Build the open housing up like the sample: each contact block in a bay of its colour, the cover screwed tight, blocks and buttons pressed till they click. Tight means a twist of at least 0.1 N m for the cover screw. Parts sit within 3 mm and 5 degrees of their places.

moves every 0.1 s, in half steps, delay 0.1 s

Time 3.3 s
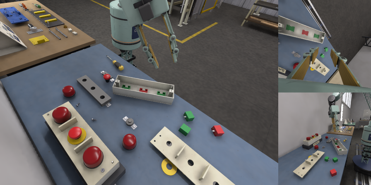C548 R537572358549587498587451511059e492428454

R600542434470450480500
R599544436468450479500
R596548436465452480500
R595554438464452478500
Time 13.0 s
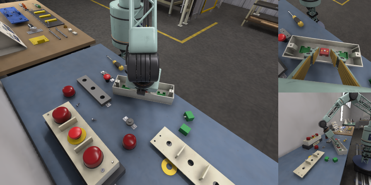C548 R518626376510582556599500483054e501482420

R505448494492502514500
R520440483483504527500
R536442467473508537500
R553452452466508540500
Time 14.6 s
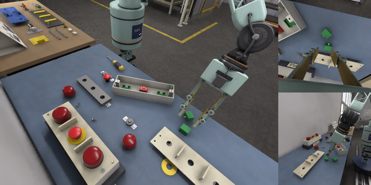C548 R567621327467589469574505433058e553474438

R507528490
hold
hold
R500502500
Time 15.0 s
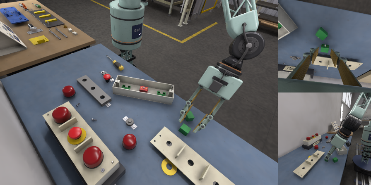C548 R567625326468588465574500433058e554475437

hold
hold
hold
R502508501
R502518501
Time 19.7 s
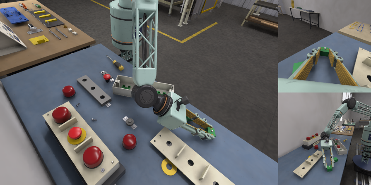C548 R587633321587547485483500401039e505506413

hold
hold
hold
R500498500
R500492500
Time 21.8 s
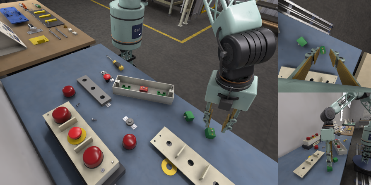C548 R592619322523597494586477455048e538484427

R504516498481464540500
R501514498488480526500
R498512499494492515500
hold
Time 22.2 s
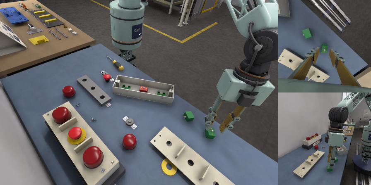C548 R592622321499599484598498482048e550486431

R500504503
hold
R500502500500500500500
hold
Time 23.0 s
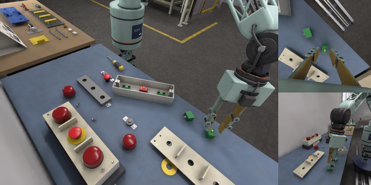C548 R593623321497599483599500483048e551486431

R502532501
R501532498
R500520497
R501510498
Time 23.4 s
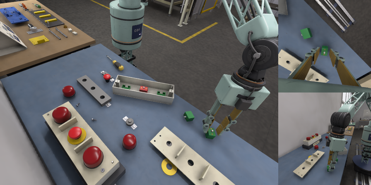C548 R593629322497599483599500483048e552490430

R500506500
hold
R500500500498498499470
R500500500
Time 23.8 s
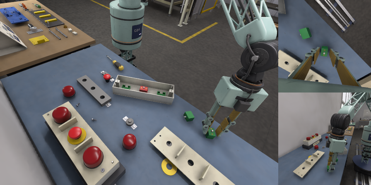C548 R593630321497599483599500484048e552490430

R500500500500500500500
R500498500
hold
hold
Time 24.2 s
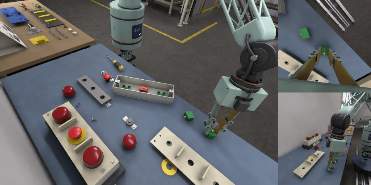C548 R593630321498598483599500484029e552490430

hold
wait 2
R500486500
R497468500500502500500
R491438509500512500500
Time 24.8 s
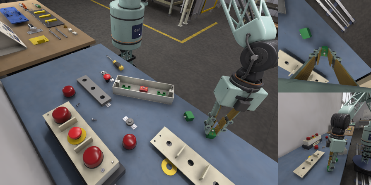C548 R593629321498598483599500484029e552489431

R481416519500524500500
R465408538502542501500
R447414556503558502500
R434432571506566502500
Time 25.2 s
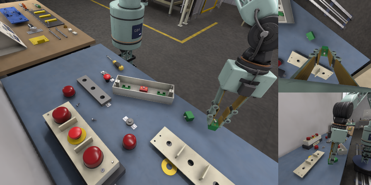C548 R588611327495598482592498461029e548468438

R427446580506568502500
R420466585506568502500
R418480589506568505500
R418498589508570503500
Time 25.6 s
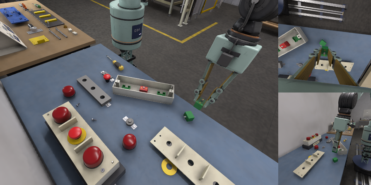C548 R574601342489598486566496425029e543453445

R418512589508570503500
R419528584506568502500
R424544581506568502500
R433566572506562502500
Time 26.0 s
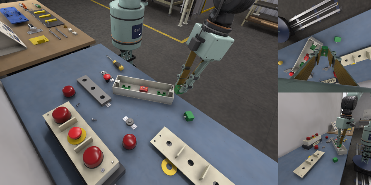C548 R554604364484599495514497401029e534442450

R445580559506552502500
R467580535503530502500
R483570517
R495544506
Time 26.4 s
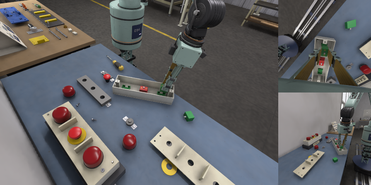C548 R545618374484599502483499401029e532446446

R499520502500500500500
R499504502
hold
R500500500
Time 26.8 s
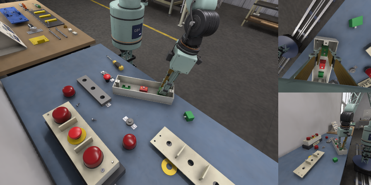C548 R544624375483598503483500401029e533450444

hold
hold
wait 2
R500502500
hold
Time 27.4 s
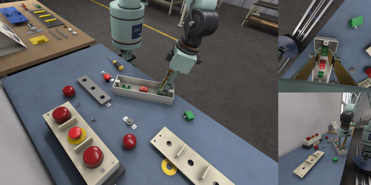C548 R544624375483599503483500401029e533450444

R501502498
R501504498
R500508500
R500510500
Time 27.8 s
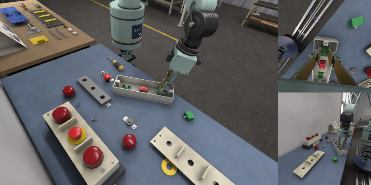C548 R544626375483598503483500401029e533451443

R500510500497500500500
R500510500
R500510500
R500512500
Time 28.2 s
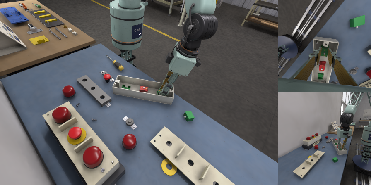C548 R544627375483598502483499401029e533452443

R500510500
R500512500
R500516500
R500520500
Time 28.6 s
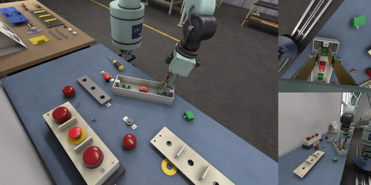C548 R544628375483598502483499401029e534453442

R500522500
R500522500
hold
hold
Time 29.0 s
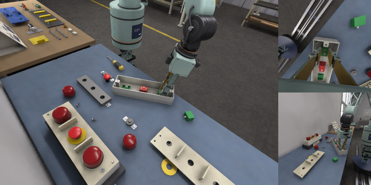C548 R544628375483598502483499401029e534453442

R500514500
R497506500500500500510
R497504500
hold
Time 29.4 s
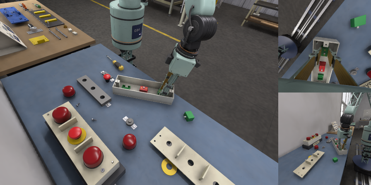C548 R544628375483598502483499401032e534453442

hold
R500498500
R500492500
R502482501
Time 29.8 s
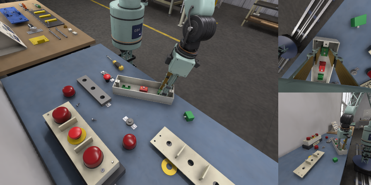C548 R544628375483598502483499401039e534453442

R503462500502500497500
R504444495506500492500
R508442479514498481500
R520454463522496466519
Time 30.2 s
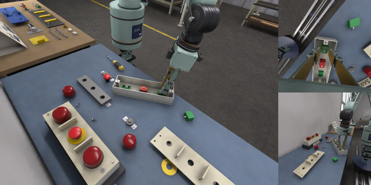C548 R545619374487599504483502401039e531448445

R529470447525494456500
R534480440519492450500
R536492437514490446500
R536498437508488444500
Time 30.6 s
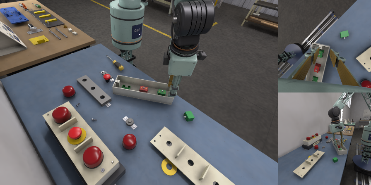C548 R552613361519596520495522402058e517457434

R535506439504488441500
R534510440499490440500
R531516444495492439500
R532522449493492438500
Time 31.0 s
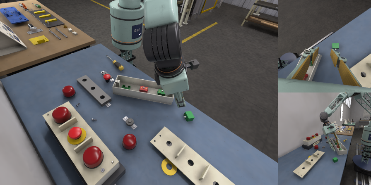C548 R558614350547585524511522403058e508470425

R529528454490494439500
R527534460488496439500
R521538471487500443500
R516540482490502453500
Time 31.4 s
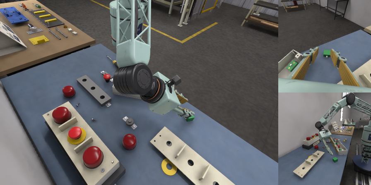C548 R565621340578559524524507403058e495499414

R510530493494504468500
R505520496496504482500
R502510501
hold
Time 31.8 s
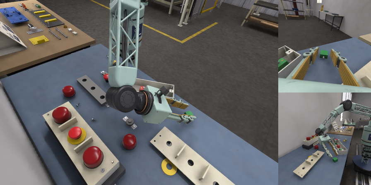C548 R566626339586547521524500403058e492508411

hold
hold
R498510499
R499522502500502500500
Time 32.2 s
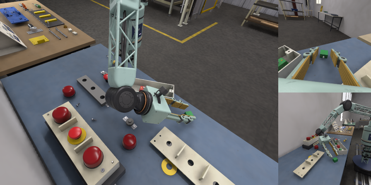C548 R566626340586547521523500403058e491509411

R503530502
R508530503
R509522501
R509512501
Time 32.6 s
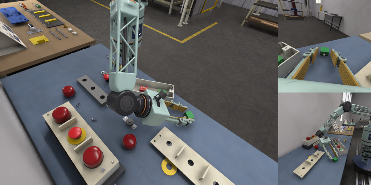C548 R567633340586547520523500403058e492513410

hold
hold
hold
R500500500500500500470
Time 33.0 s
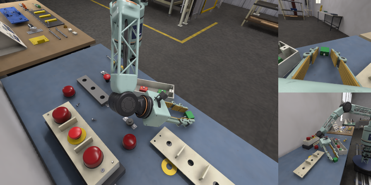C548 R568633340586547520523500403058e492513410

hold
hold
hold
hold
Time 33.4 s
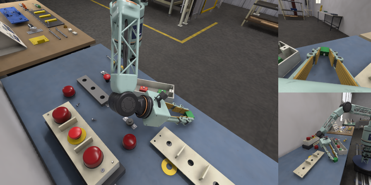C548 R568633340586547520523500403039e492513410

hold
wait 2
R500488500498500503500
R500474500495498506500
R497456500490494517500
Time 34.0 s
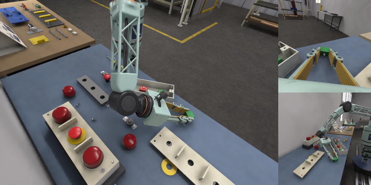C548 R568631340586548519522499403039e493512410

R496446502483488530500
R493444502478484541500
R490452503476484547500
R490462503475484548500
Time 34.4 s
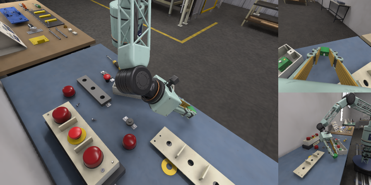C548 R566620341570570517532491406039e500486418

R490470503475482548500
R488478503475482548500
R486486502475484548500
R486490502473484547500
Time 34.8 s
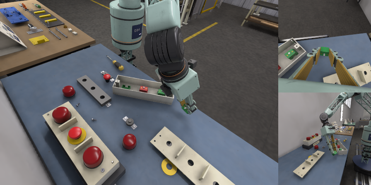C548 R564615341543590509547486413039e511468427

R486496502472484549500
R486504502473484550500
R488508503475484548500
R490514503474486546500
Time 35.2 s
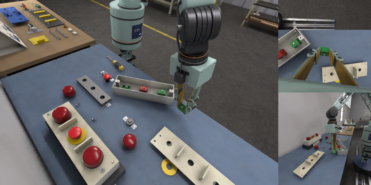C548 R560615342513599494561488422039e525458436

R492518501474486543500
R492524501476488540500
R493526500478490536500
R494530501480490535500
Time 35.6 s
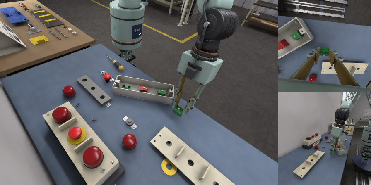C548 R558619342491598480570492429039e534456440

R497538500481490533500
R500542500482490529500
R501538498485492524500
R502528501489496515500
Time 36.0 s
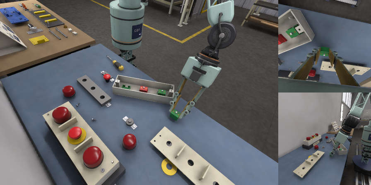C548 R557627342474591467576499435039e546461441

R500520500
R500508500499500502500
hold
hold
